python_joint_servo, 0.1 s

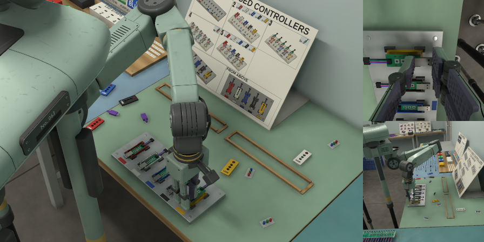R joints 12 103 84 140 77 84 -38, 260 -304 52, 0 0 -100, -91 41 0, 24. Torso joints 605. Base. Camera -429 -579 1006, 66 28 -69, 39 -92 0
arm.servo_j([0.206, 1.796, 1.462, 2.450, 1.344, 1.464, -0.668])
arm.gripper.move(0.024)
torso.move(0.605)
base.move(0.000, 0.000, 0.000)

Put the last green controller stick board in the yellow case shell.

arm.servo_j([0.210, 1.793, 1.473, 2.451, 1.355, 1.459, -0.671])
arm.gripper.move(0.020)
